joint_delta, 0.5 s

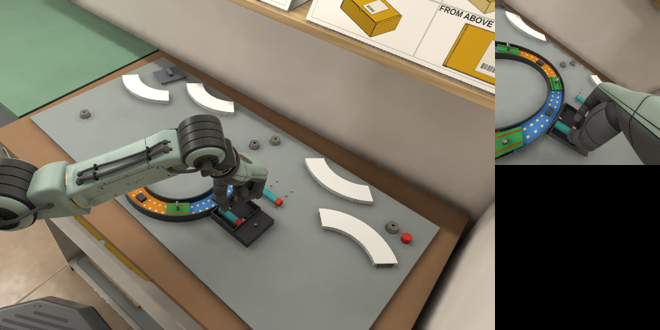R joints 71 26 88 18 -91 -35, 345 -540 842, -12 7 -99, 84 -53 -14, 8, tips 20 37 149, 21 76 150, 8 51 88, -13 48 79. Torso joints 615. Base. Camera -176 -660 1510, 68 12 -72, 22 -97 5

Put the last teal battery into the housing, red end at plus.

R500503506500489503501t500500500i501499500m500501502r500500500 B500500500
